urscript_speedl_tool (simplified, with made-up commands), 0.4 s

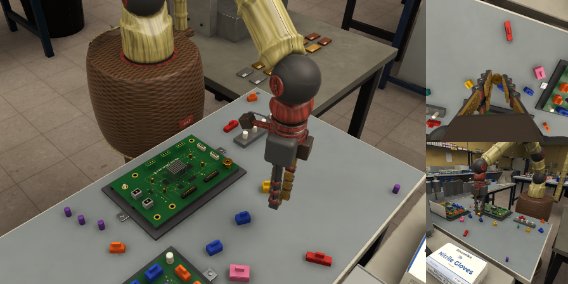R 141 624 568, 1 100 0, -44 0 -90, 23. Base. Camera 1610, 1 65 76, 100 -1 0

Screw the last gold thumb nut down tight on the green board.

speedl(in_tool([-0.282, 0.032, 0.001, 0.01, 0.00, -1.40]), a=5)
rq_move(254)
set_base([0.000, 0.000, 0.000])
